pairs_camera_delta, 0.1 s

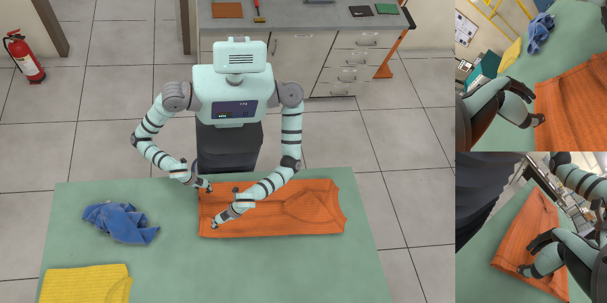R -115 172 1515, -6 49 87, 98 17 -3, 31, tips 13 18 105, 18 62 105, 3 61 105. L -30 307 1429, -5 49 87, 88 -39 27, 32, tips 12 -17 104, 17 -62 105, 3 -61 105. Base. Camera 2289, 6 -49 -87

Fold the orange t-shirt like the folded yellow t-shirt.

R: position x=+2 y=+3 z=+7 grip=+1 thumb thumb_x=+0 thumb_y=+0 thumb_z=+0 index index_x=+0 index_y=+0 index_z=+0 middle middle_x=+0 middle_y=+0 middle_z=+0 | L: position x=-36 y=+11 z=-1 rotation rx=-0.4 ry=+1.2 rz=+3.1 grip=+1 thumb thumb_x=+0 thumb_y=+0 thumb_z=+0 index index_x=+0 index_y=+1 index_z=+0 middle middle_x=+0 middle_y=+1 middle_z=+0
